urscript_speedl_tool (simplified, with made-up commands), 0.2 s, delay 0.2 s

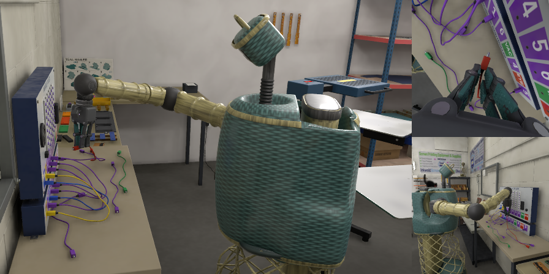R -461 528 1539, -6 99 -10, -88 0 47, 12. Base. Camera 694, 2 30 95, 100 -5 0

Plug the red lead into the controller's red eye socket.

speedl(in_tool([-0.089, 0.118, 0.129, -0.13, 0.00, 1.18]), a=5)
rq_move(255)
set_base([0.000, 0.000, 0.00])
